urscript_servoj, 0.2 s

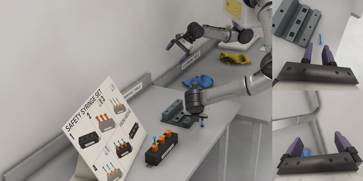R joints -28 17 -9 140 -3 -68 148, 314 -238 151, 67 0 -74, 59 -62 52, 94. L joints 19 63 -55 97 -76 64 -102, 328 320 75, -26 -62 -74, -92 38 0, 30. Torso joints 561. Base. Camera 682 1614 837, -7 -90 -43, -99 10 -5
servoj([-0.4959, 0.3004, -0.1535, 2.4363, -0.0440, -1.1926, 2.5911]) # right
rq_move(0) # right
servoj([0.3262, 1.1050, -0.9553, 1.7013, -1.3226, 1.1198, -1.7827]) # left
rq_move(173) # left
set_torso([0.561])
set_base([0.000, 0.000, 0.0000])

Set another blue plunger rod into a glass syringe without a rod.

servoj([-0.4951, 0.2999, -0.1539, 2.4358, -0.0450, -1.1924, 2.5911]) # right
servoj([0.2063, 1.0986, -0.9281, 1.7117, -1.2112, 0.9776, -1.7921]) # left
set_base([0.000, 0.000, 0.0003])
